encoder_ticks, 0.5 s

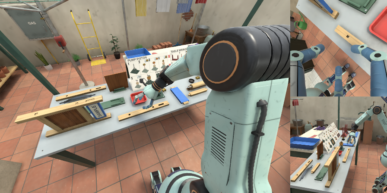R joints -2 20 108 48 55 43, 446 167 1014, -2 61 -79, 27 -76 -59, 65, tips 0 -43 147, 34 20 147, -34 20 147. Torso joints 277. Base. Head -9 49. Camera 50 198 1525, 65 -10 -75, -16 -99 0
2029,2277,3280,2595,2674,2543,65,0,-43,147,34,20,147,-34,20,147,277,0,0,2048,1945,2602

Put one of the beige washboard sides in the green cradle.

2122,2533,3107,2652,2831,2459,56,0,-38,146,33,19,146,-33,19,146,277,0,0,2048,1945,2602
